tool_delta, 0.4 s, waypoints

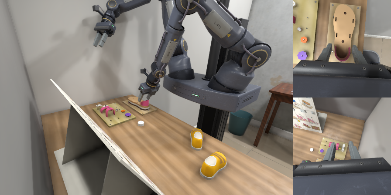R -255 17 805, -31 82 -49, -84 0 54, 35. L -10 320 795, -32 86 39, 78 0 62, 56. Base. Camera 1173, 1 37 93, 100 -2 0

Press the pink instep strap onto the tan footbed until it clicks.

R500500500 L519442479501500499473
